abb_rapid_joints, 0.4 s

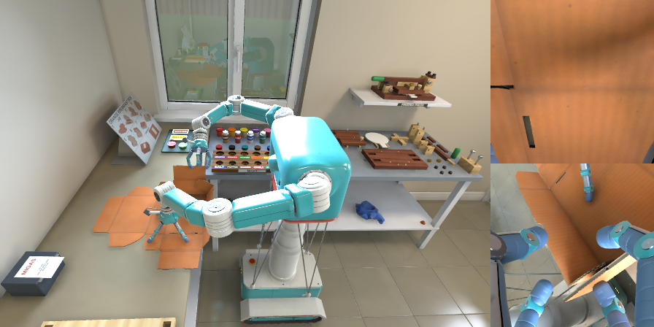R joints 73 60 -65 104 -60 48 -44, 466 -82 159, 0 78 -63, -1 -63 -78, 56, tips 0 -34 123, 34 0 123, 0 35 123, -34 0 123. L joints 81 30 -81 62 -92 77 2, 567 145 -12, -1 0 -100, 71 -71 0, 126, tips 0 105 99, 105 0 99, 0 -105 99, -105 0 99. Torso joints 363. Base. Camera 331 896 877, -7 -81 -58, -100 4 5
T_ROB_R: MoveAbsJ [73.0,59.7,-64.7,104.1,-60.2,47.9,-43.6], vmax, fine, tool0;
T_ROB_R: g_MoveTo 55.7;
T_ROB_R: Set_thumb [0.0,-34.2,122.8];
T_ROB_R: Set_index [33.9,0.0,123.1];
T_ROB_R: Set_middle [0.0,34.9,122.8];
T_ROB_R: Set_ring [-33.8,0.0,123.3];
T_ROB_L: MoveAbsJ [80.7,30.4,-80.6,62.0,-91.9,77.4,2.5], vmax, fine, tool0;
T_ROB_L: g_MoveTo 126.1;
T_ROB_L: Set_thumb [0.0,105.1,98.7];
T_ROB_L: Set_index [105.2,0.0,98.5];
T_ROB_L: Set_middle [0.0,-105.1,98.7];
T_ROB_L: Set_ring [-105.1,0.0,98.7];
Set_torso [362.6];
Set_base [0.0,0.0,0.0];

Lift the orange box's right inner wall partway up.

T_ROB_R: MoveAbsJ [78.8,49.1,-69.7,100.1,-65.7,42.6,-35.4], vmax, fine, tool0;
T_ROB_R: g_MoveTo 52.2;
T_ROB_R: Set_thumb [0.0,-34.4,122.9];
T_ROB_R: Set_index [34.2,0.0,123.2];
T_ROB_R: Set_middle [0.0,30.9,122.8];
T_ROB_R: Set_ring [-33.6,0.0,123.3];
T_ROB_L: MoveAbsJ [79.7,28.8,-81.1,59.0,-91.2,78.0,0.3], vmax, fine, tool0;
T_ROB_L: Set_thumb [0.0,104.2,98.6];
T_ROB_L: Set_index [103.6,0.0,99.4];
T_ROB_L: Set_middle [0.0,-107.1,95.7];
T_ROB_L: Set_ring [-106.6,0.0,96.6];
